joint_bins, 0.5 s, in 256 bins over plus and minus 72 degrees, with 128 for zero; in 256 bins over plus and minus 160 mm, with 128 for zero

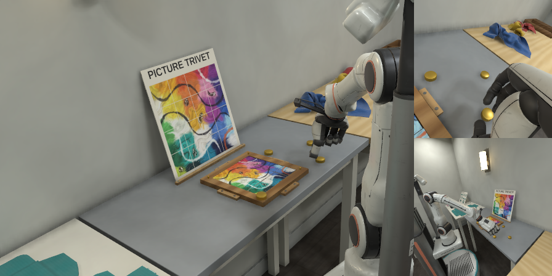R joints 39 -8 128 -4 24 15, 489 -295 865, 22 14 -97, 55 -84 1, 20, tips 24 38 155, 24 95 156, 9 62 105, -14 57 94, -30 55 84. Torso joints 334. Base. Camera -380 777 1528, 74 -54 -40, -62 -78 -8

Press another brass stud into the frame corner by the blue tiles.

138 138 124 170 127 73 36 128 128 128 128 128 128 128 128 128 128 128 128 128 128 128 128 128 128 128
